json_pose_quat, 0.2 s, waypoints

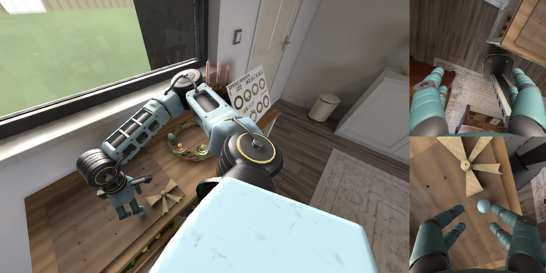R 378 -144 80, 0 -1 -100, -70 71 -1, 46, tips 18 -31 131, 19 31 131, -19 30 131, -19 -31 131. L 346 307 282, 0 0 -100, 0 -100 0, 112, tips 19 66 131, 19 -66 131, -19 -66 131, -19 66 131. Base. Head -67 45. Camera 85 -73 583, 27 -65 -71, -92 -39 0
{"right": {"position": [0.378, -0.144, 0.080], "rotation": [0.003, 0.381, -0.925, 0.005], "gripper": 0.046, "thumb": [0.018, -0.031, 0.131], "index": [0.019, 0.031, 0.131], "middle": [-0.019, 0.030, 0.131], "ring": [-0.019, -0.031, 0.131]}, "left": {"position": [0.346, 0.307, 0.282], "rotation": [0.000, -1.000, 0.000, 0.001], "gripper": 0.112, "thumb": [0.019, 0.066, 0.131], "index": [0.019, -0.066, 0.131], "middle": [-0.019, -0.066, 0.131], "ring": [-0.019, 0.066, 0.131]}, "base": [0.000, 0.000, 0.000], "head": [-1.168, 0.790]}

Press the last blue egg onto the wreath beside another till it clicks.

{"right": {"position": [0.379, -0.123, 0.075], "rotation": [-0.001, 0.377, -0.926, 0.001], "gripper": 0.045, "middle": [-0.019, 0.030, 0.130]}}
